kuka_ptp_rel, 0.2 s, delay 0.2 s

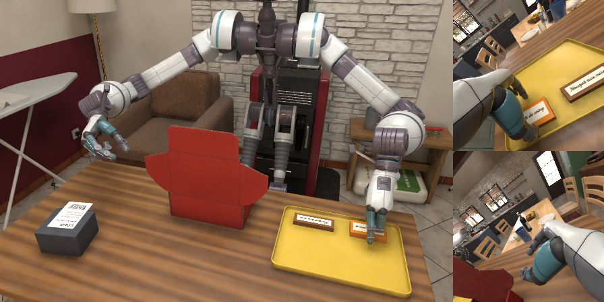R joints 64 52 -33 89 93 -38 42, 864 -289 205, 19 89 -42, 98 -21 0, 19, tips 21 30 154, 23 86 155, 9 54 93. L joints 56 53 -26 93 48 -69 19, 784 465 37, -1 1 -100, -100 0 1, 47, tips 21 -12 153, 21 -104 155, 9 -55 93. Torso joints 484. Base. Camera 1627 307 699, -84 -27 -48, -30 95 -1

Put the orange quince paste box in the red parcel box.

R: GRIP(19.6)
L: PTP_REL {A1 -0.07, A2 -0.02, A3 -0.01, A4 -0.09, A5 -0.02, A6 0.13, A7 -0.04}
L: GRIP(47.4)
